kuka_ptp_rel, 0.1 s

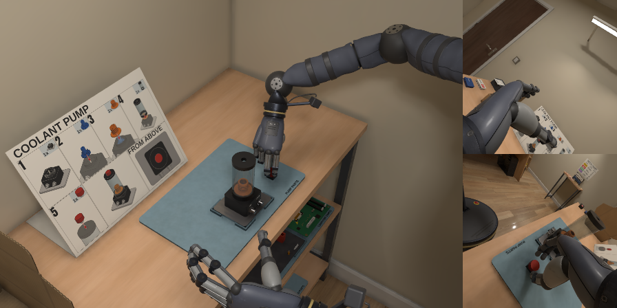R joints 67 52 -94 63 128 -62 -96, 536 -325 898, 0 0 -100, 1 100 0, 33, tips 15 23 124, 24 71 125, 6 72 125, -10 40 66, -22 39 59. L joints -2 30 -1 129 15 -19 103, 533 206 1227, 60 -79 11, -77 -61 -19, 96, tips 15 12 123, 21 -106 124, 4 -106 125, -13 -107 122, -28 -104 102. Torso joints 815. Camera 426 673 1860, 16 -72 -68, -97 -23 0

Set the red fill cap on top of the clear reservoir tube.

R: PTP_REL {A1 -0.52, A2 -0.58, A3 0.19, A4 -0.92, A5 0.09, A6 0.04, A7 -0.49}
R: GRIP(25.3)
R: SET_thumb({thumb_x 0.3, thumb_y 2.1, thumb_z 0.0})
R: SET_index({index_x 0.0, index_y -1.8, index_z 0.0})
R: SET_middle({middle_x 0.0, middle_y -1.5, middle_z 0.0})
L: PTP_REL {A1 0.08, A2 0.04, A3 -0.02, A4 -0.07, A5 0.04, A6 -0.02, A7 0.02}
